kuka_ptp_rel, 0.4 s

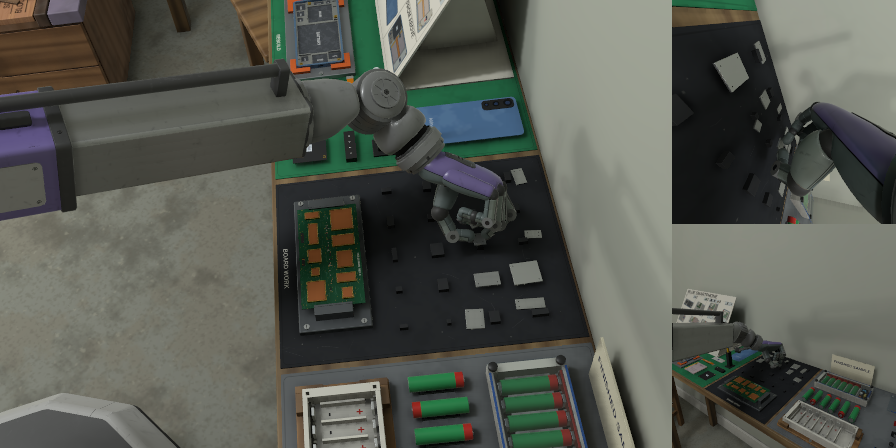R joints -6 73 244 -57 -56 37, 824 -64 22, -13 -61 -78, 96 -27 5, 0, tips 18 36 104, 19 59 104, 7 33 78, -8 29 70, -17 31 62. Torso joints 698. Base. Camera 553 -608 908, 10 58 -81, 95 -30 -10

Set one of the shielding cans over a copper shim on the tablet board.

PTP_REL {A1 -0.17, A2 -0.17, A3 -62.9, A4 -0.10, A5 -0.04, A6 0.28}
SET_middle({middle_x 0.0, middle_y 0.0, middle_z -1.5})
SET_little({little_x 0.3, little_y -0.3, little_z -1.0})
